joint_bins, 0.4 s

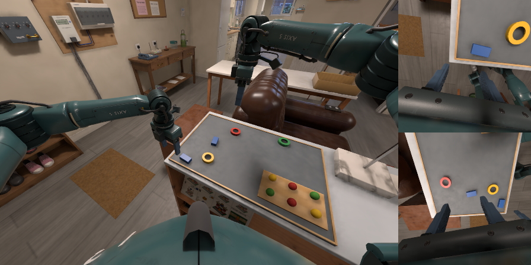R joints 110 20 -106 59 -69 94 -33, 581 -157 1103, -1 0 -100, -94 35 1, 63. L joints 86 33 -92 97 -93 85 28, 470 114 941, 1 -3 -100, -59 -81 2, 63. Torso joints 415. Base. Camera 113 0 1349, 74 0 -67, 0 -100 0

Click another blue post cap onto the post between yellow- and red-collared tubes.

97 114 122 137 114 94 149 147 125 127 126 127 125 125 128 147 128 128 128 128
